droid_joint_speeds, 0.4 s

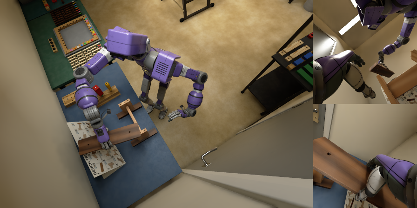R joints 116 13 -81 71 81 -63 13, 604 81 1110, 3 0 -100, 68 73 2, 84, tips 15 -1 124, 21 97 125, 4 98 125, -13 98 122. L joints -21 35 9 88 10 85 28, 267 323 932, 87 -48 1, 3 4 -100, 87, tips 15 4 124, 21 -98 125, 4 -98 125, -12 -98 122. Torso joints 462. Base. Camera 578 470 2111, -29 -23 -93, -49 87 -6

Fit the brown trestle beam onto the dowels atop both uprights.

[-0.11, 0.08, -0.13, 0.71, -0.62, 0.33, 0.32, 0.28, 0.000, 0.000, 0.000, 0.000, 0.000, 0.000, 0.000, 0.000, 0.000, 0.000, 0.000, 0.000, 0.00, 0.00, 0.00, 0.00, 0.00, 0.00, 0.00, 0.09, 0.000, 0.000, 0.000, 0.000, 0.000, 0.000, 0.000, 0.000, 0.000, 0.000, 0.000, 0.000, 0.000, 0.000, 0.000, 0.000]
